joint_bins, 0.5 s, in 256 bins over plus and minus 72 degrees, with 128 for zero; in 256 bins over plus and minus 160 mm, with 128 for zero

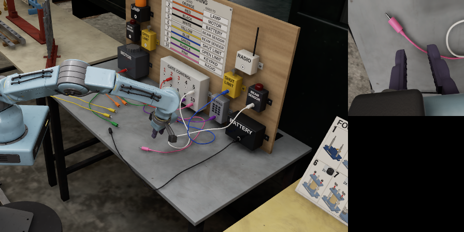R joints 33 61 46 72 -52 87 -149, 646 -65 89, -21 25 -95, 73 69 2, 27. Torso joints 498. Base. Camera 623 -1336 1004, 6 84 -55, 100 -4 5

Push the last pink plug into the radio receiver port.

128 129 127 129 121 133 113 99 128 128 128 128
